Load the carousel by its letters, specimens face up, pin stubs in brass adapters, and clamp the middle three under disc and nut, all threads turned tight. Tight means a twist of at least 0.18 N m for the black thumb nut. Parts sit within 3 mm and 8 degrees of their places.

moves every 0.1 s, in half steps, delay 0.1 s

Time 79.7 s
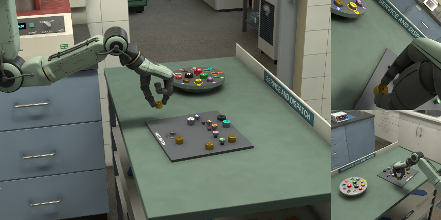C523 R492668666505600502593495536008t520536649i521574650m508553580r486550571e383638644

R556478583500492500500
R556484583500492500500
R555488581502494499500m500501498r500501498
R556492583502494499500
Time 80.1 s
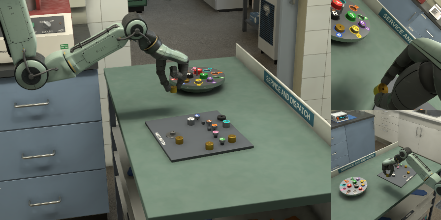C523 R505664684504600501591496541008t520536649i521574650m508553577r486551569e399636648

R556496583502492499500
R556498583502492499500
R556500583502494499500
R556502583502494499500
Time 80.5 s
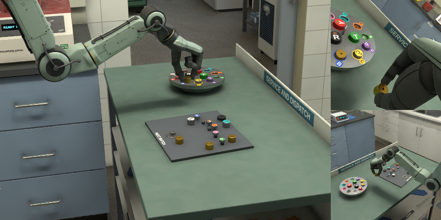C523 R517663702504600502589496545008t520536649i521574650m508554576r486551567e415631656

R558502581502494499500
R558504581501494497500
R558506581501492497500
R554510579502492499500
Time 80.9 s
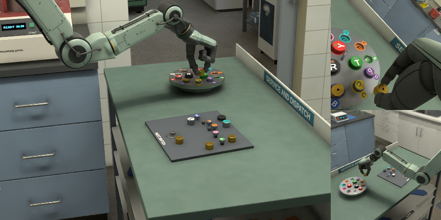C523 R530664721504600502587496550008t520536649i521574650m508554576r486551567e429623666

R554514575502494499500
R546522563501496497500
R532528541
R516528521
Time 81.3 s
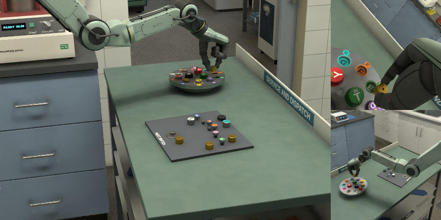C523 R540668737504600501585496553008t520537649i521574650m508554576r486551567e440613675

R506514506
R501504497
R498502497502500499500
hold
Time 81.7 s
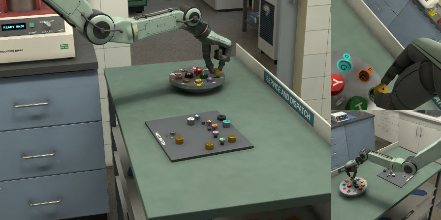C523 R542670739504600502585495553008t520537649i521574650m508554576r486551567e441612676

R501504497
R502508499
R501512497t502513496
R501510497
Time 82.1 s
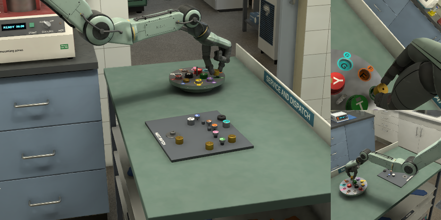C523 R542672738504600502584495553008t520537649i521574650m508554576r486551567e441612676

R500510500
R500512500
R500510500
hold
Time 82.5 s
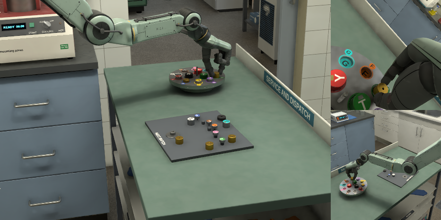C523 R542675738504600502585495553008t521537648i521574650m508554576r486551567e441612676

hold
Rt500510497i501490497
Rt500504499i500496499
Rt500499500i500501500
